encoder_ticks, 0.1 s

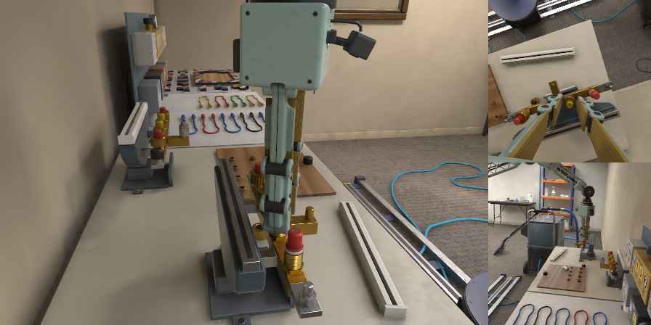R joints -16 62 61 0 57 -138, 1006 274 150, 0 0 -100, 44 90 0, 39. Torso joints 191. Base. Camera 1117 659 379, -15 -91 -39, -99 16 1
1869,2752,2743,2047,2698,475,39,191,0,0,2048

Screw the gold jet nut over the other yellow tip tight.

1869,2752,2743,2047,2697,270,39,191,0,0,2048
